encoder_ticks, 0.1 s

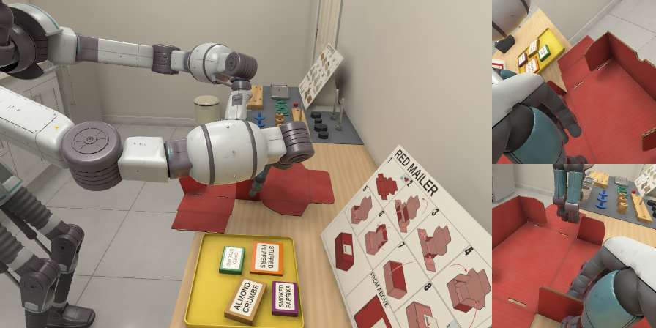R joints 98 21 -63 45 105 -93 -59, 848 -116 907, -34 1 -94, 4 100 0, 18, tips 21 39 153, 30 78 155, 6 75 155. L joints 101 37 -71 87 96 -71 -50, 787 78 960, 12 7 -99, 5 100 8, 27, tips 22 -35 152, 30 -82 154, 5 -83 154. Torso joints 441. Base. Camera 847 -1011 1460, -3 88 -47, 100 4 3
3168,2287,1337,2562,3237,993,1371,18,21,39,153,30,78,155,6,75,155,3194,2467,1238,3034,3143,1236,1474,27,22,-35,152,30,-82,154,5,-83,154,441,0,0,2048

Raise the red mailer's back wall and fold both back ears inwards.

3170,2284,1336,2555,3237,992,1367,9,21,44,153,30,72,155,6,70,155,3169,2502,1203,3162,2995,1345,1513,30,22,-33,153,30,-83,154,6,-84,155,440,0,0,2048
